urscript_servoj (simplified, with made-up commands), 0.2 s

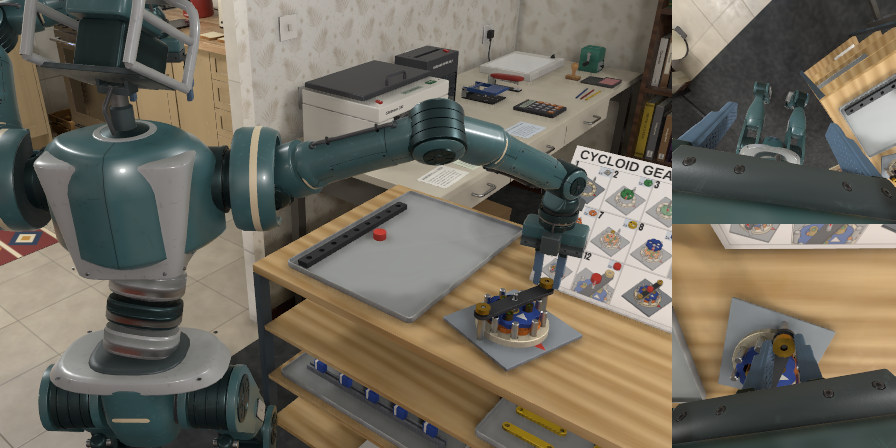R joints 37 122 -88 71 -46 62 -35, 77 -747 89, 0 0 -100, -45 -89 0, 26. L joints 137 19 -96 93 -45 97 -106, 351 28 372, 0 0 -100, 0 -100 0, 110. Torso joints 357. Base. Camera -986 -373 780, 88 2 -47, 2 -100 -1
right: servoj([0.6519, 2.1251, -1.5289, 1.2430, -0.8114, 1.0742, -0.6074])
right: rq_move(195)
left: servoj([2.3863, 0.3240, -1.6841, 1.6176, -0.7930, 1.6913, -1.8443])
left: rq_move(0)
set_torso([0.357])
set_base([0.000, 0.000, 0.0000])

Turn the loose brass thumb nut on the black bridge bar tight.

right: servoj([0.5455, 2.1277, -1.5170, 1.2443, -0.7186, 1.0368, -0.1780])
right: rq_move(255)
set_base([0.000, 0.000, -0.0003])
